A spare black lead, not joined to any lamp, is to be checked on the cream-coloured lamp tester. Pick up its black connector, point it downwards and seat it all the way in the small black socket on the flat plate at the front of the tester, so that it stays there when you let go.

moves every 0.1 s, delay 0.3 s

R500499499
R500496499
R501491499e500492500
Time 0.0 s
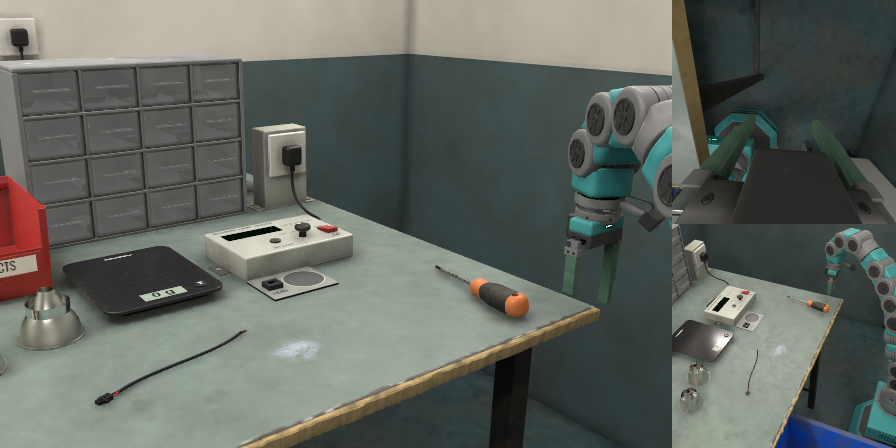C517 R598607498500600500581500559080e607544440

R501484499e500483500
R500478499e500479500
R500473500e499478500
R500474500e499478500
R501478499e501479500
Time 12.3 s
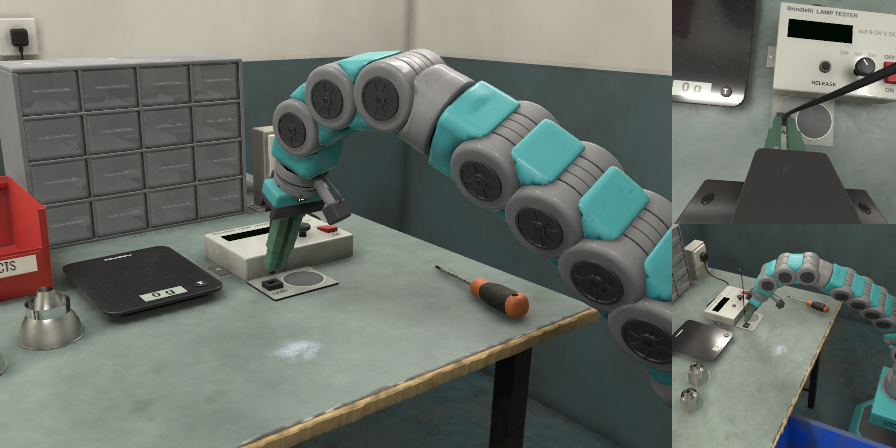C517 R480584483475590534581500559007e546531423

hold
hold
hold
hold
hold
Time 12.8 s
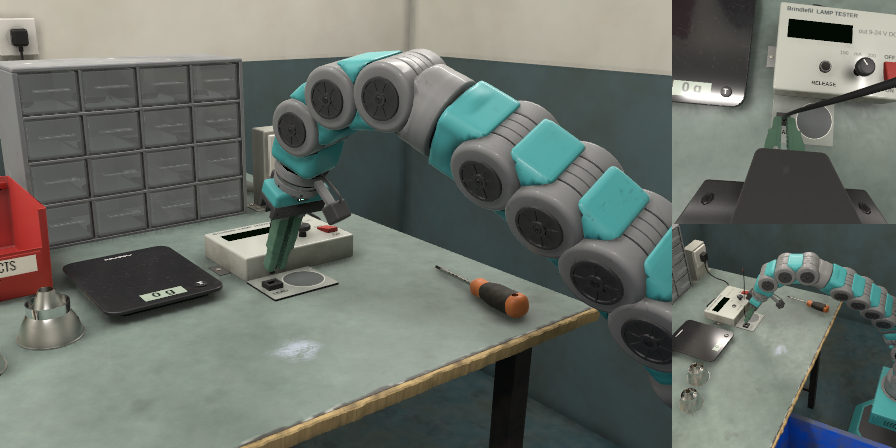C517 R480584483475590534581500559007e546531423

hold
hold
hold
hold
hold
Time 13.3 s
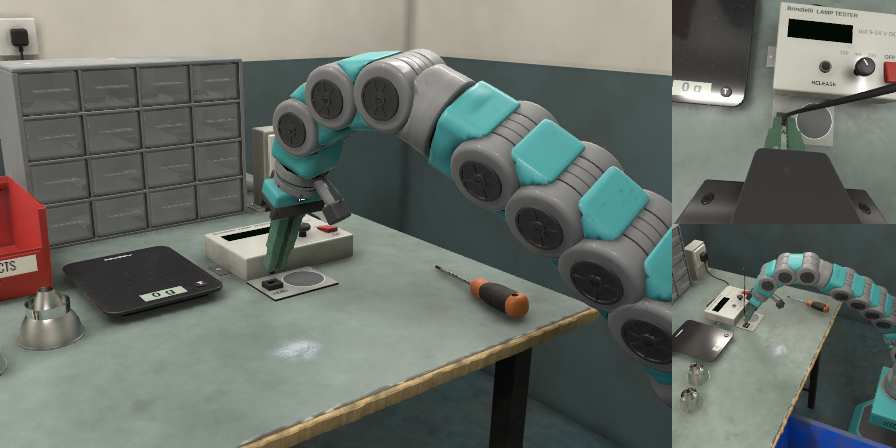C517 R480584483475591534581500559007e546531423

hold
hold
hold
hold
hold
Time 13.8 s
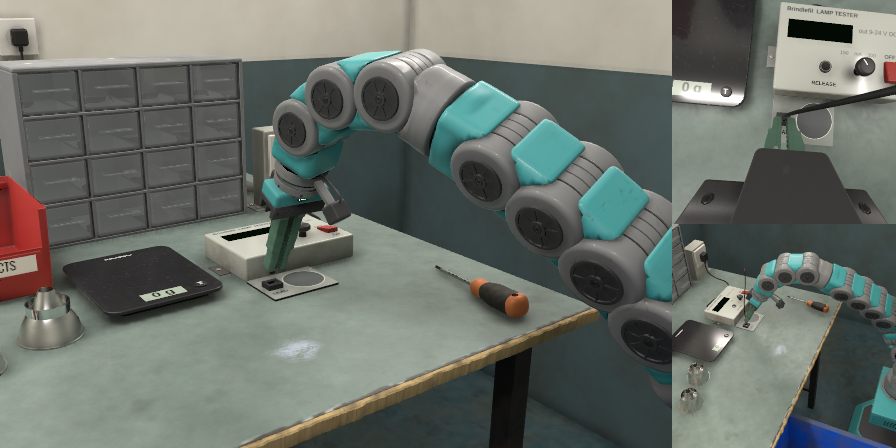C517 R480584483475590534581500559007e546531423

R501500499
R502503499
R502504499500499500500
R502505499
R501504500
R500503500500500499500
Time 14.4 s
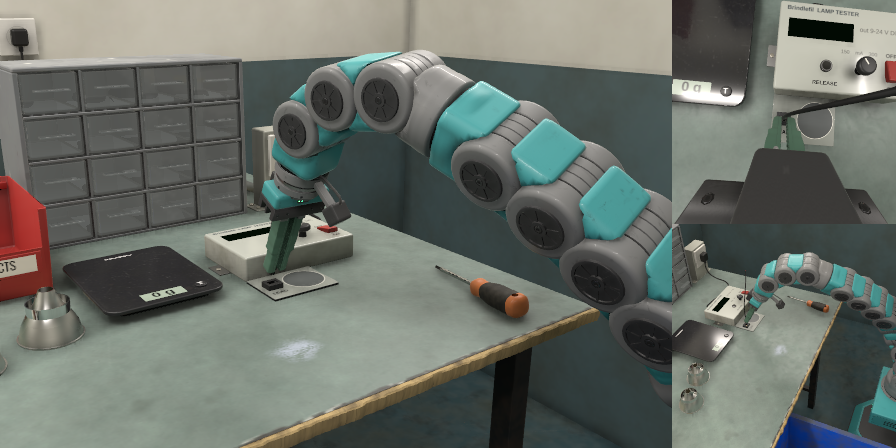C517 R480585483474590534581500559007e546531423

R500502500
R500502501
R500501501
hold
R500500500500500501500
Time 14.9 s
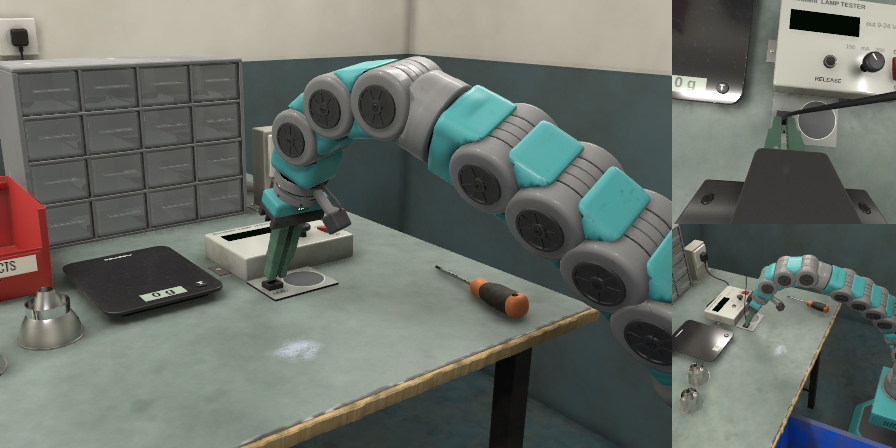C517 R480588483475591534580500560007e545532422

R500500499
R500500499
R500500499
R500501499
R501502499
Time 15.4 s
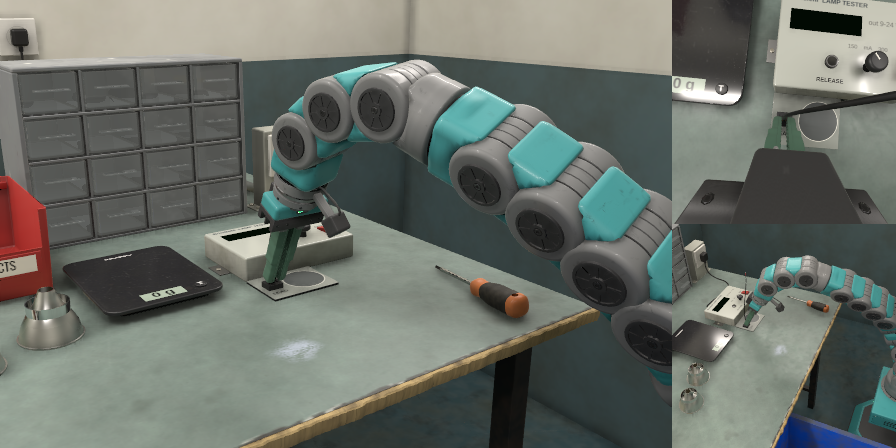C517 R479589483475591534580500560007e545532422

R501502500
R501502500
hold
R501500499
R501498499
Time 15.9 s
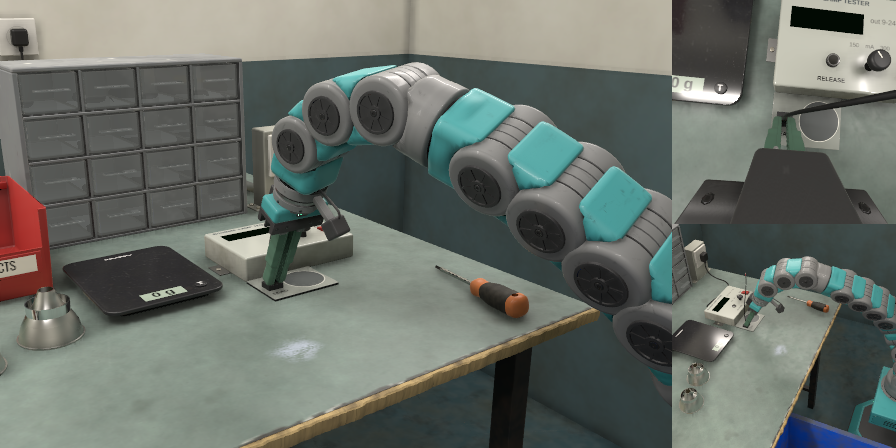C517 R479590483475591534580500560007e545532422

R501497499
R501496500
hold
hold
R501499500500500500500
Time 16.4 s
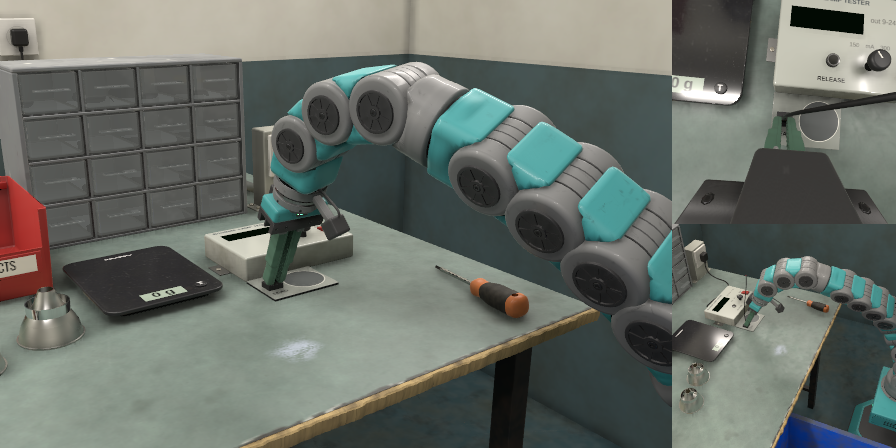C517 R479589483475591534580500560007e545532422

hold
hold
hold
R501499500500500500521
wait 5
R502497499
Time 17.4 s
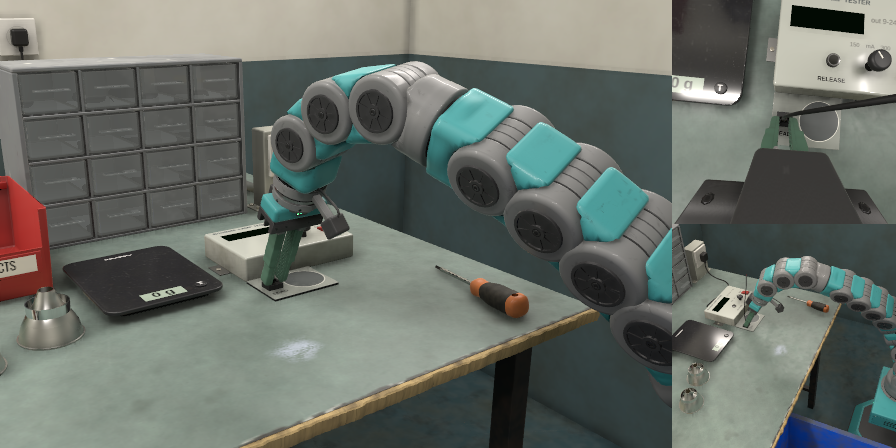C517 R479589483475591533580500560017e545532423

R504492496
R506485492
R510477487
R514471483
R516469480
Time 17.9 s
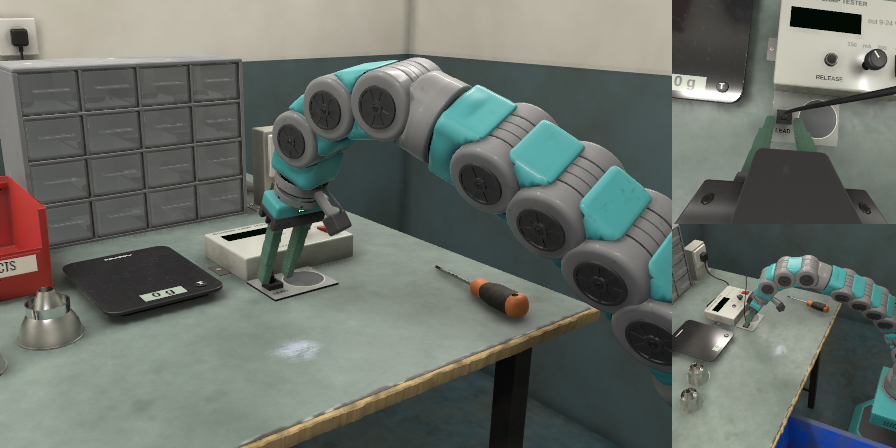C517 R480587482475591533580500560028e545531422

R515470481500500500500
R511476486
R508485491
R505494495
hold
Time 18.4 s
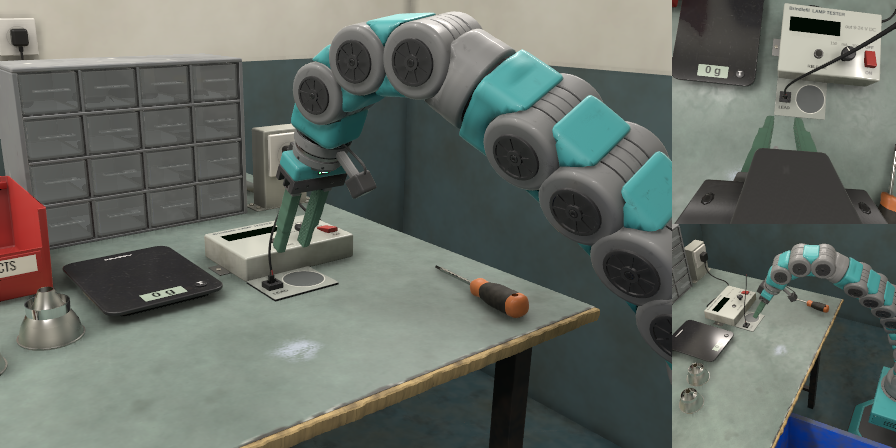C517 R487572472474590534580500560028e552523414

R501499500
hold
hold
hold
hold
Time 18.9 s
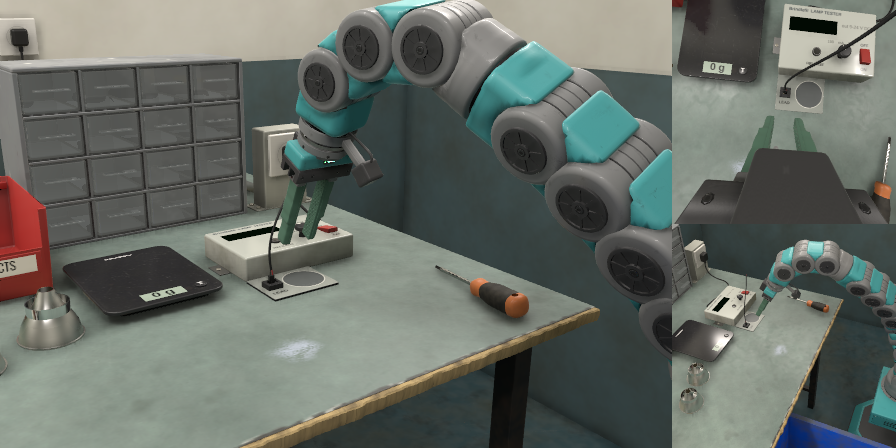C517 R488569471475591534580500560028e553522413

hold
hold
hold
hold
hold
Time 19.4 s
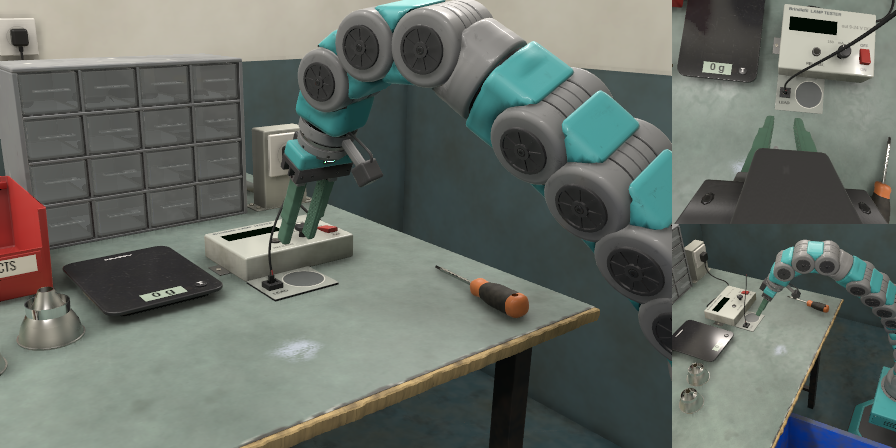C517 R488569471475591534580500560028e553522413

hold
hold
hold
hold
hold
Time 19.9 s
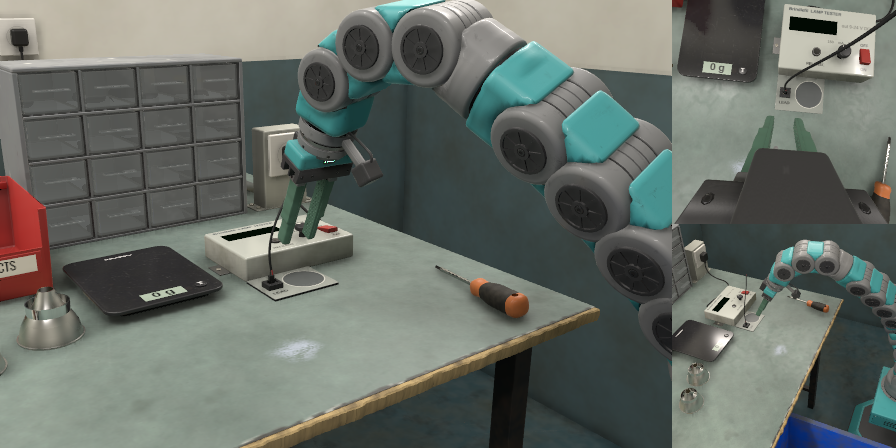C517 R488569471475591534580500560028e553522413

done
